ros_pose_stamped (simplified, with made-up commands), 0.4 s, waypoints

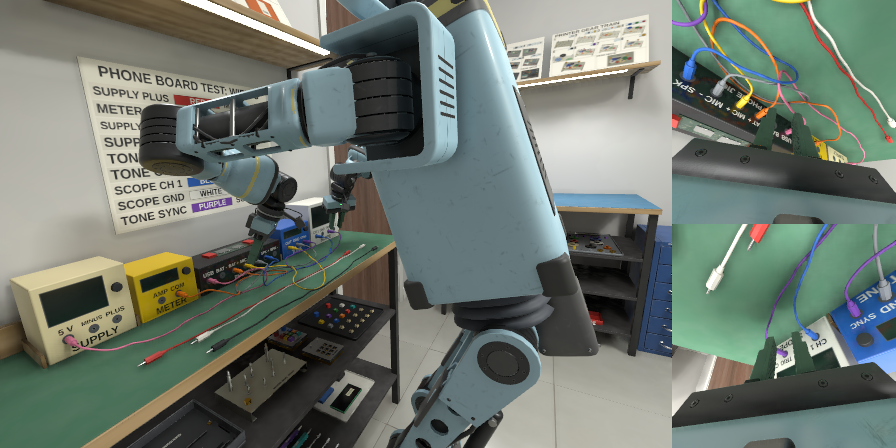R 479 -286 887, 37 -22 -90, 53 85 1, 23. L 481 116 887, 36 22 -90, -52 85 0, 23. Base. Camera -157 659 1143, 54 -81 -22, -84 -54 -6
right_pose: {position: {x: 0.4793, y: -0.2864, z: 0.8865}, orientation: {x: 0.270, y: 0.937, z: -0.058, w: 0.214}}
right_gripper: {position: 0.0227}
left_pose: {position: {x: 0.4808, y: 0.1160, z: 0.8865}, orientation: {x: -0.267, y: 0.939, z: 0.058, w: 0.211}}
left_gripper: {position: 0.0227}
base: {forward: 0.0000, left: 0.0000, turn_left: 0.000}

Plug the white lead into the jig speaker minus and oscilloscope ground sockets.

right_pose: {position: {x: 0.4341, y: -0.2959, z: 0.8812}, orientation: {x: 0.490, y: 0.844, z: -0.107, w: 0.193}}
right_gripper: {position: 0.0185}
left_pose: {position: {x: 0.4350, y: 0.2265, z: 0.8869}, orientation: {x: -0.488, y: 0.846, z: 0.110, w: 0.186}}
left_gripper: {position: 0.0197}
base: {forward: 0.0002, left: 0.0000, turn_left: 0.000}
